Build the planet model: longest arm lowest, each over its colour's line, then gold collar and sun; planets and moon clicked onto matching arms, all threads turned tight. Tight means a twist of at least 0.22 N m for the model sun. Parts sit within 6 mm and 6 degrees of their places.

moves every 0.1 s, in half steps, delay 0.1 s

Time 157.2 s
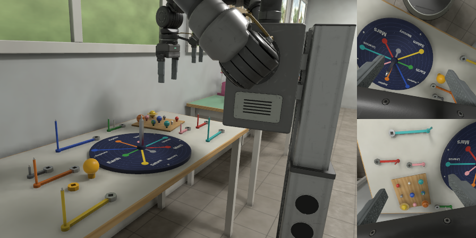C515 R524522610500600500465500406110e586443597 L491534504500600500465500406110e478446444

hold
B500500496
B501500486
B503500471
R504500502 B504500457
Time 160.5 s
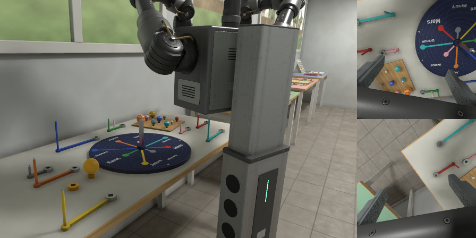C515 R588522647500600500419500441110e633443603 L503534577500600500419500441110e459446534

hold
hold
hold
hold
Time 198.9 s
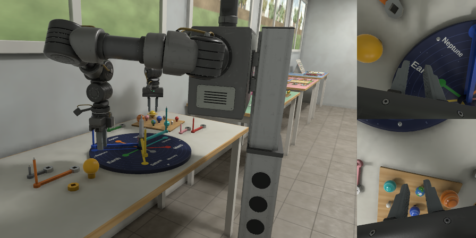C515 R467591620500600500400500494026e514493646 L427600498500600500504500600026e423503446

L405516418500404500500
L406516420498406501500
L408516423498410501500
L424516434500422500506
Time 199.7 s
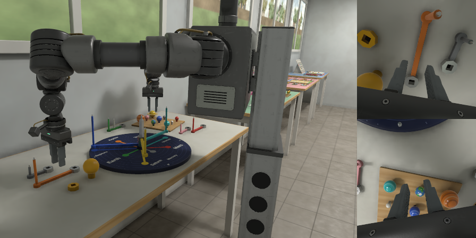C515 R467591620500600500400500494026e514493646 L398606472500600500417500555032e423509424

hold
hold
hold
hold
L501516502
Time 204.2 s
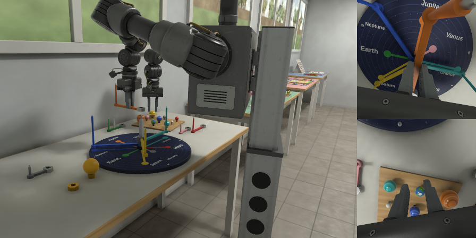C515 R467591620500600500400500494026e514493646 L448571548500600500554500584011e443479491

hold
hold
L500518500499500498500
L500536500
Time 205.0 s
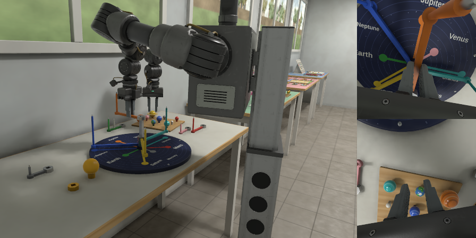C515 R467591620500600500400500494026e514493646 L448582548500600500554500584011e442486492

L499576498
L500574500
L500556500
L502538499
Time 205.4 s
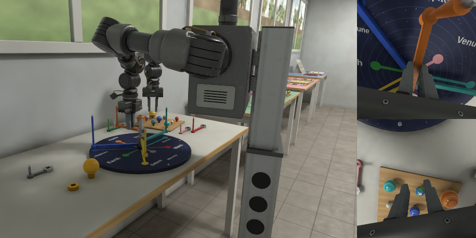C515 R467591620500600500400500494026e514493646 L448597549500600500554500584011e441496495

L500516497
hold
hold
L500500500500500500515
hold
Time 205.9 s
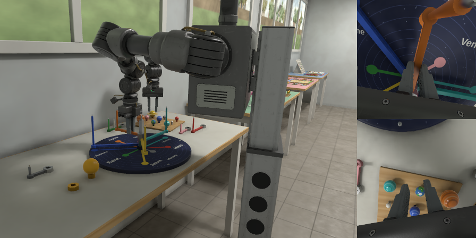C515 R467591620500600500400500494026e514493646 L448600548500600500554500584011e441500495

hold
hold
R503500500500504500506 L499496498
R517504503500526500500 L498476494
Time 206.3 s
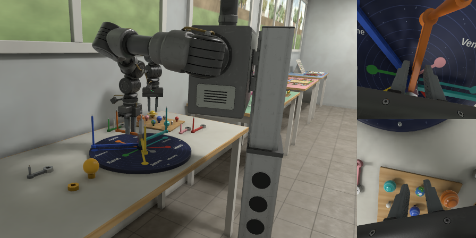C515 R467591620500600500400500494026e514493646 L448600548500600500554500584026e442500495

R533506506500554500500 L496452483e491458480
R551510510500580500500 L484440453e475444451
R563512512500596500500 L471442418e459442419
R568514513500606500500 L459452387e450450391
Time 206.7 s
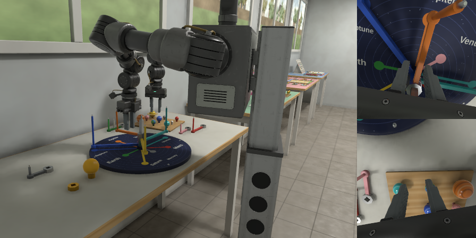C515 R472592621500600500403500525032e518494648 L447593545500600500554500584026e439494491

R567512511500608500500 L454460373e451456380
R565514512500608500500 L453466372
R566514514500606500500 L456466372
R568514516500606500500e561516513 L456466372
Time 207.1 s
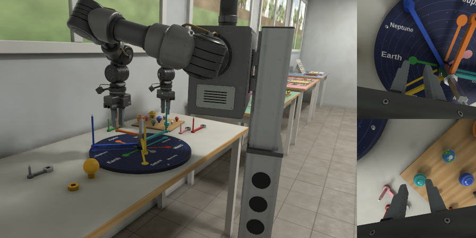C515 R486595623500600500445500584032e531499653 L439584521500600500554500584026e430484468

R568514513500608500500 L453466372
R567514511500608500500 L452468370
R565514512500608500500 L454468370e507470368
R566514514499608498500 L454466370e517470368
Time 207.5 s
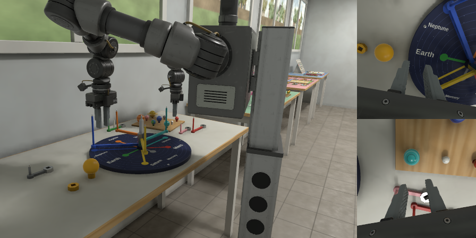C515 R501598627499600500524500597032e548504657 L428577493500600500554500584026e427477435

R569514515499608498500 L456466372e524476372
R568514513502606499500 L456466372e531484378
R565514512502606499500 L454466373e535488384
R565514512500606500500 L454468376e541488392
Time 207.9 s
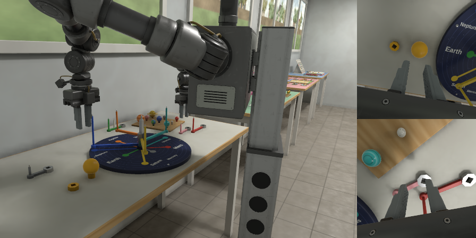C515 R512601629500600500578500563032e560507657 L421571470500600500554500584026e431474416

R566514514500608500500 L455470382
R569514515500608500500 L467476406
R566514514500606500500 L477480433
R555512512499590498500 L488490466
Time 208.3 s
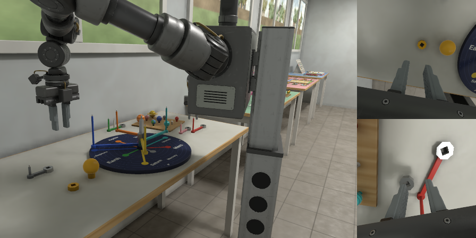C515 R525604632500600500600500494032e576511655 L412565447500600500554500584026e439473397

R541510510499570498500
R522506507500540500500
hold
hold
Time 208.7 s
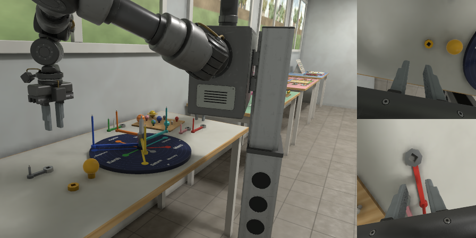C515 R534606634500600500585500447032e587513652 L411564443500600500554500584026e441473394

hold
hold
R502516499 L500500500
R502534496
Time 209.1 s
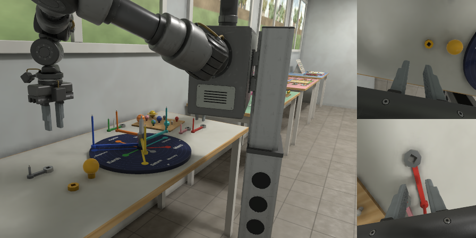C515 R534606634500600500584500446032e587513652 L411564443500600500554500584026e441473394

R502548496
R500550500
R500542500
R500530500500500500500
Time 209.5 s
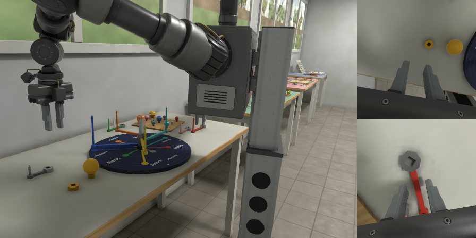C515 R535615634500600500585500447032e582513654 L411564443500600500554500584026e441473394

R502516499
hold
R500500500
R500498500500500500468
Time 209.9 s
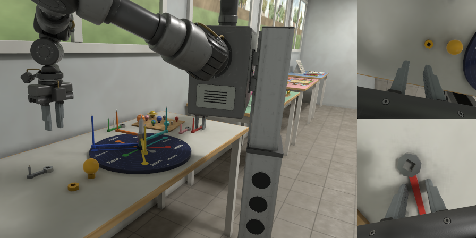C515 R535618633500600500584500446032e580513654 L411564443500600500554500584026e441473394

hold
R500500500
hold
hold
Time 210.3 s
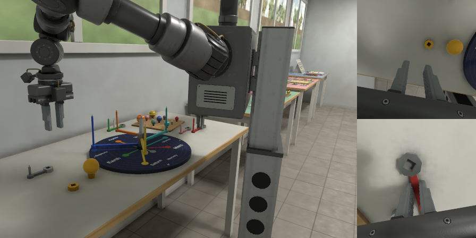C515 R535618633500600500584500446012e580513654 L411564443500600500554500584026e441473394

hold
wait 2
R495476496500496500500
R483452490500490500500
R454430476500474500500
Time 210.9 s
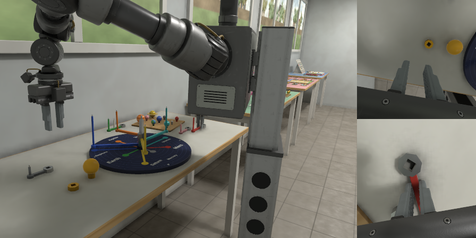C515 R534615633500600500585500448011e581513654 L411564443500600500554500584026e441473394

R425424460500456500500
R406424447500440500500
R402428438499434498500
R401428430500430500500
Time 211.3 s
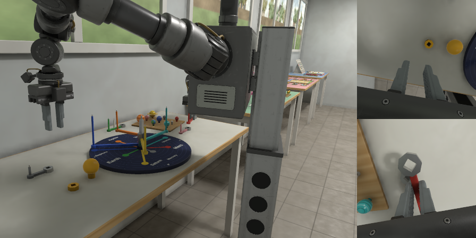C515 R520601625500600500597500477011e569510656 L411564443500600500554500584026e441473394

R405428425500432500500e349446492
R412428421500430500500e351428476
R416428417500430500500e357412462
R421428414500430500500e369416451
